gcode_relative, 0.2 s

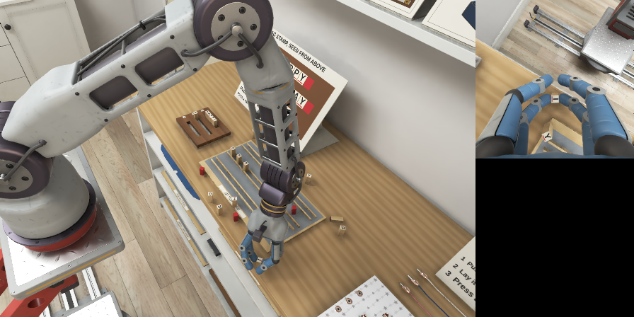R 565 -237 46, -37 -24 -90, -54 84 0, 7, tips 18 -10 147, 18 13 147, -18 13 147, -18 -14 147. Base. Camera 294 -554 834, 38 59 -72, 85 -53 1

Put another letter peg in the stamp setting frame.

G91 G1 X0.7 Y1.0 Z15.2 A0.0 B0.0 C0.0 S0.2
M100 (thumb) 0.0 3.3 0.0
M100 (index) 0.0 -2.5 0.0
M100 (middle) 0.0 2.5 0.3
M100 (ring) 0.0 -3.5 -0.6
